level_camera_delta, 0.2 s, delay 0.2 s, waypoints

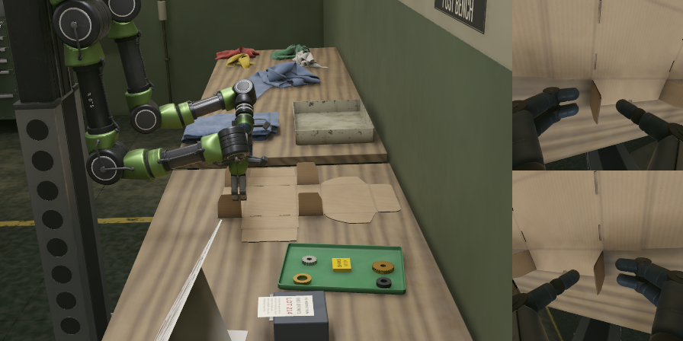R -78 728 1781, 1 96 29, -4 29 -96, 46, tips 0 -32 130, 12 31 130, -12 32 130. L -68 729 2055, -1 96 -29, -4 -29 -96, 47, tips 0 32 130, 12 -31 131, -12 -32 131. Base. Camera 819, -2 35 94, 100 5 0

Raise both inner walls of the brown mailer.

R560527402489500501501t500500500i500500500m500500500 L569527592510500500501t500500500i500500500m500500500 B500501500
